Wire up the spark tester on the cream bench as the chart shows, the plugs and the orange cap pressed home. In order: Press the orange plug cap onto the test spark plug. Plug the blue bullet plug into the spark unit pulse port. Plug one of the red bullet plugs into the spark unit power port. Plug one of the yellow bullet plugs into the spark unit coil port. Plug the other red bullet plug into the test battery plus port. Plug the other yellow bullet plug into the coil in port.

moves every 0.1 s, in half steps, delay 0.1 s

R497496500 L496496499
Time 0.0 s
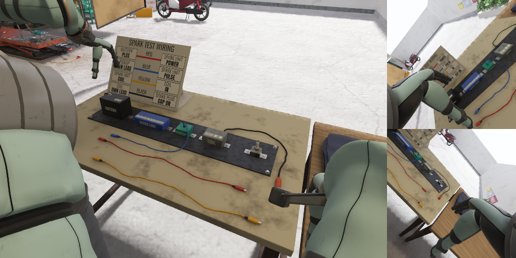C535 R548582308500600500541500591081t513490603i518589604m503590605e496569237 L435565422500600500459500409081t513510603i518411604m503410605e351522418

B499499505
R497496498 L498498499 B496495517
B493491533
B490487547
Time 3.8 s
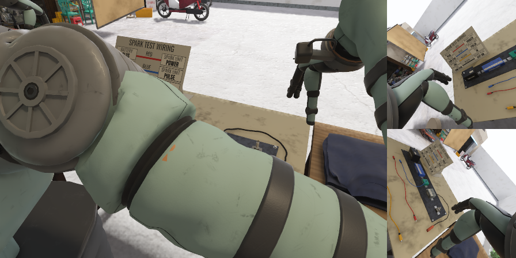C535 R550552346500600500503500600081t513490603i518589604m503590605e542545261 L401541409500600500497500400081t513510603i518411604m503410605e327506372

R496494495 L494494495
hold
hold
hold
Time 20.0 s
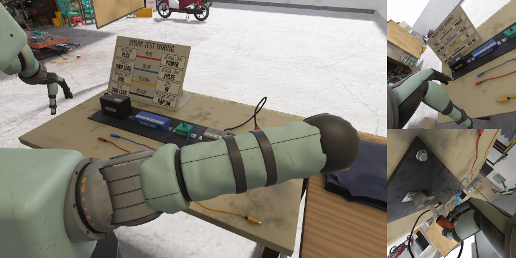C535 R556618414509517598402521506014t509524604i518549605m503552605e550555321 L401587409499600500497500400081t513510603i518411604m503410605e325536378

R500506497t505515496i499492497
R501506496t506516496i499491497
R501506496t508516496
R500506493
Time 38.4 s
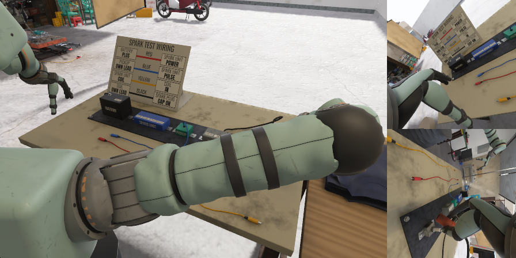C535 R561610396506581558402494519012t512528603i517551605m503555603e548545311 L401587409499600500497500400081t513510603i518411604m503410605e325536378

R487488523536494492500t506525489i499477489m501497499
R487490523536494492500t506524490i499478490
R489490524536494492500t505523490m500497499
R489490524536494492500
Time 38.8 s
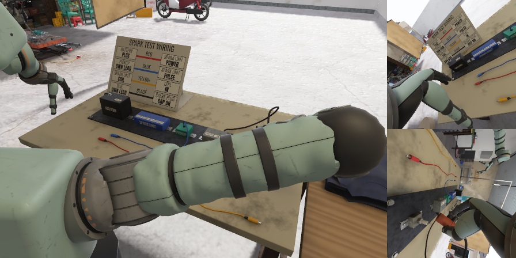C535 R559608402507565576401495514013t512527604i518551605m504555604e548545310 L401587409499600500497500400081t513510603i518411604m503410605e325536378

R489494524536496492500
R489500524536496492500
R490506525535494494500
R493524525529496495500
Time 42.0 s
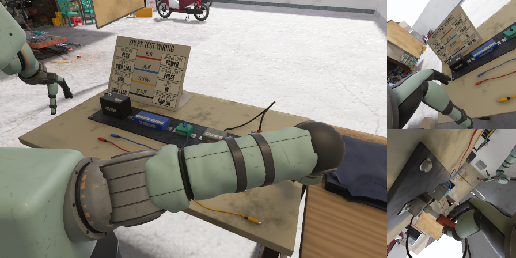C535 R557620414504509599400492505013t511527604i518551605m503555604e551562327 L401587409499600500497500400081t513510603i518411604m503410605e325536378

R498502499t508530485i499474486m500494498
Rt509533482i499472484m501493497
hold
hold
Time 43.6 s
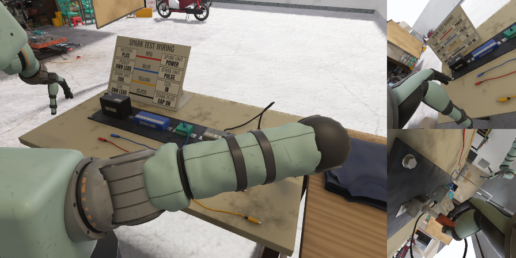C535 R557619415506524597400494507013t513527604i519551605m503555603e551558325 L401587409499600500497500400081t513510603i518411604m503410605e325536378

hold
hold
R497498500
hold
R498500499
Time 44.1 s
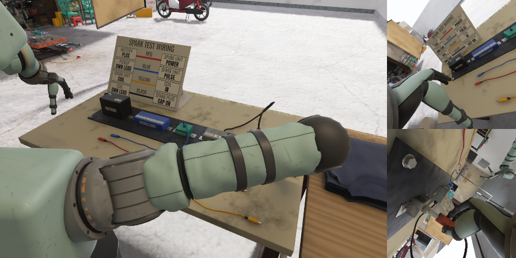C535 R557619415506524597400494507013t513527604i519551605m503555603e551558325 L401587409499600500497500400081t513510603i518411604m503410605e325536378

R498500496
R499498494
R501496496
R501496496
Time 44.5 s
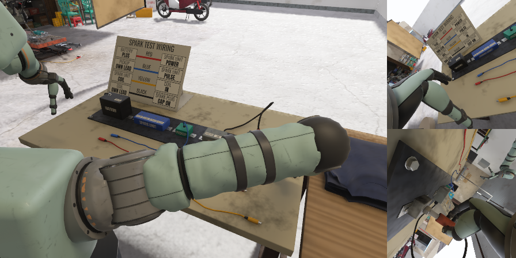C535 R557620415506524597400494507013t512527604i519551605m503555603e551559325 L401587409499600500497500400081t513510603i518411604m503410605e325536378

R498498496
R498500496
R497500498
R498500499
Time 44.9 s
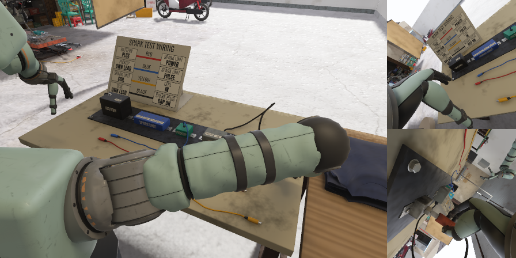C535 R557621414506524597400494507013t513527604i519551605m503555603e551559326 L401587409499600500497500400081t513510603i518411604m503410605e325536378

Ri498477489m501498500
hold
hold
Rt505523491
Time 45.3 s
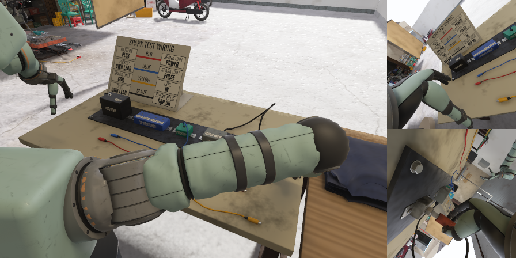C535 R557621415506524597400494507013t513527604i517551605m504555604e551559326 L401587409499600500497500400081t513510603i518411604m503410605e325536378

hold
R497496498
R498500496
R499502494
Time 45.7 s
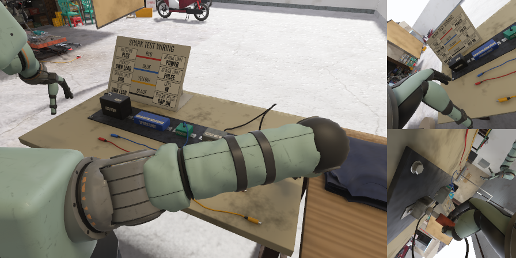C535 R557621415506524597400494507013t513527604i516551605m504554604e551559326 L401587409499600500497500400081t513510603i518411604m503410605e325536378

R498506496t505526489i500477488m500498499
R498508496t506529487i500475487m500497499
R500510497t507532484i500472485m500495498
R501510498t508533482i499472484
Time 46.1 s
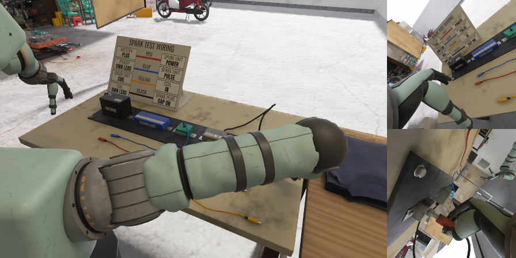C535 R557622414506524597400494507013t511527604i517551605m504554603e551560326 L401587409499600500497500400081t513510603i518411604m503410605e325536378

R500510497
R500512497
R501514498
R501516498
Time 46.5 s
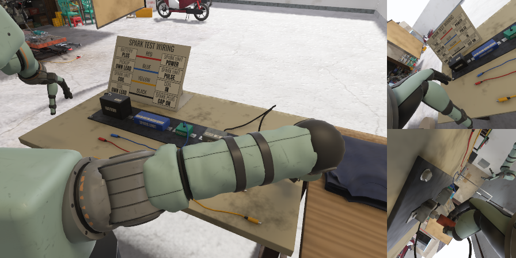C535 R557624414506523597400493507012t510528603i517551605m504554603e551562327 L401587408500600500497500400081t513510603i518411604m503410605e325536378

R501518498
R502516494t510532483i499471483m500494498
Rt510529485i499472484
Rt508530483i499475488m500495499
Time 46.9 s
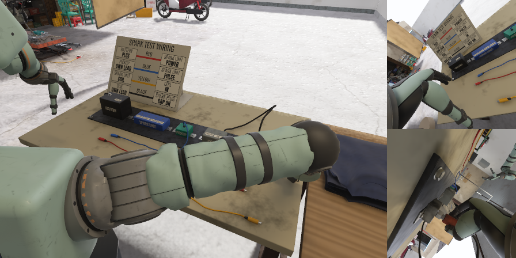C535 R558626416505523597401493507003t509533602i517547604m504550602e551563329 L401587409499600499497499400081t513510603i518411604m503410605e325536378

hold
hold
R498502486t507522489i499481491m500498498
R497498485t503506498i500494498m500500499
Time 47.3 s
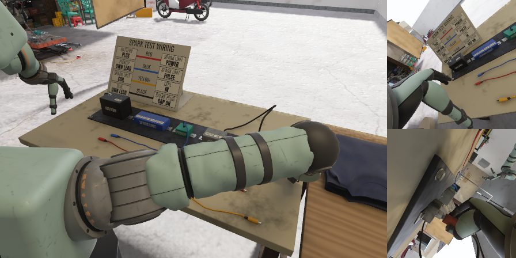C535 R558627416506523597401493507002t508534602i517548605m504548603e551564329 L401587409499600500497500400081t513510603i518411604m503410605e325536378

R497496485t501498500i499500500m500501500
R498494486t501498500i499500499m500501500
Rt501499500i499500499m500502500
Rt501499500i500500499m500502500
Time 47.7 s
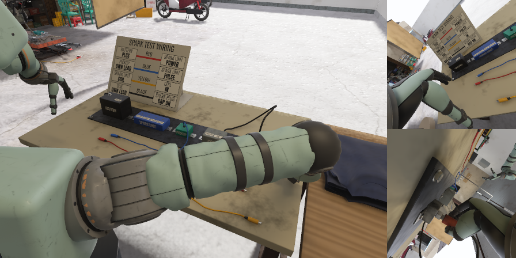C535 R558626415506524597401493507008t508530602i517551606m503551603e551563328 L401587409499600500497500400081t513510603i518411604m503410605e325536378

Rt501494500i500506499m500506500
Rt503487501i500512499m500513501
Rt505485501i501512499m500515501
Rt503491501i501507500m500509501
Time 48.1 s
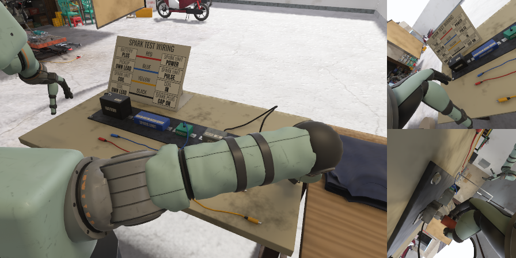C535 R558626414506524597400494507026t510521603i517560605m503561604e551563328 L401587409499600500497500400081t513510603i518411604m503410605e325536378

Rt502497501i501501500m500501501
Rm500496501
R496496499i500498500
hold
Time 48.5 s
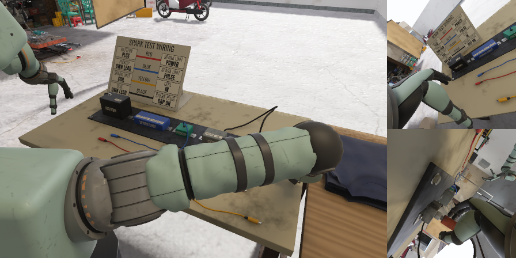C535 R558626414506524597400494507036t512515604i518564605m503565605e551563328 L401587409499600500497500400081t513510603i518411604m503410605e325536378

hold
R498496499
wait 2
R496484495498498496500
R496472492496498492500
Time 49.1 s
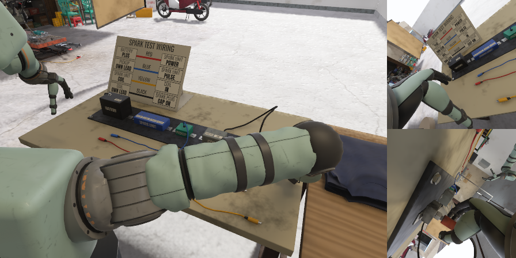C535 R558626415506524597400494507034t513516604i518562605m503563606e551563328 L401587409499600500497500400081t513510603i518411604m503410605e325536378

R495472494497498490500
R496480495498498493500
R497488498
hold
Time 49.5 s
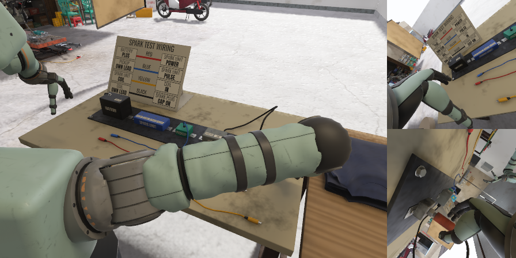C535 R557622413506526596400500506034t513516604i518562605m503563606e551558325 L401587409499600500497500400081t513510603i518411604m503410605e325536378

R498496499
hold
hold
hold
hold
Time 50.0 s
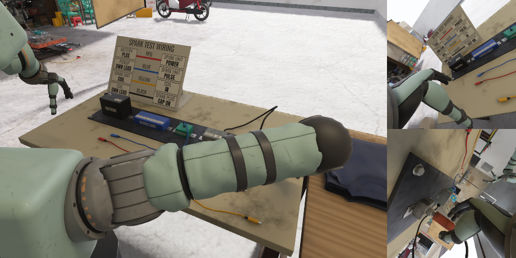C535 R557621413506526596400500506034t513516604i518562605m503563606e551558324 L401587409499600500497500400081t513510603i518411604m503410605e325536378

R498496496
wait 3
Rt500505500i500496501m500494500
hold
Ri500495500m500494500
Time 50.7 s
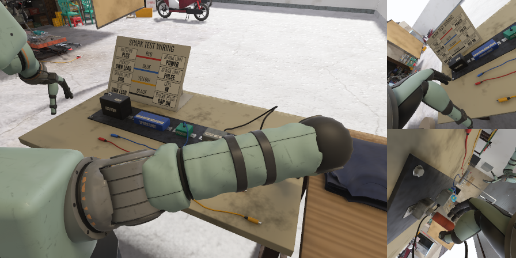C535 R557621413506526596400500506030t513518604i518561606m503560606e551558324 L401587409499600500497500400081t513510603i518411604m503410605e325536378

Rt500504500i500493500m500494500
Rt500504500i500493500m500494500
Rt500504500i500494500m500494500
Rt500504500i500493500m500494500
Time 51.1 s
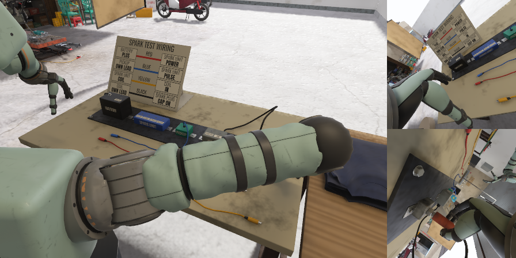C535 R557621413506526596400500506018t513522605i518554606m503553606e551558324 L401587409499600500497500400081t513510603i518411604m503410605e325536378

Rt500504500i500498499m500499499
Rt500508498i499493498m500497498
Rt502522491i499485493m500492495
Rt504534483i498476489m501487494
Rt505536480i499474486m501486493
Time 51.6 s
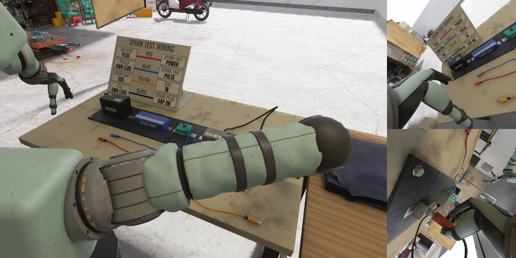C535 R557621413506526596400500506014t513525604i518551606m503551605e551558324 L401587409499600500497500400081t513510603i518411604m503410605e325536378

Ri498474487m501485494
Rt505535481m500485493
hold
hold
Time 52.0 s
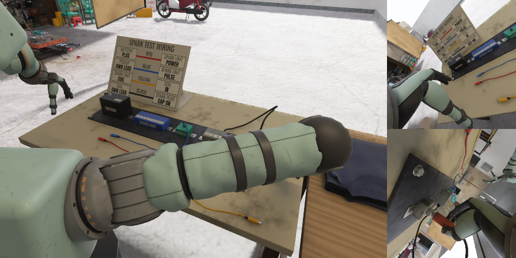C535 R557621413505526596400500506012t513526604i517551605m503550606e551558324 L401587409499600500497500400081t513510603i518411604m503410605e325536378

hold
R498498499
R497502500
R498504499
R500508500
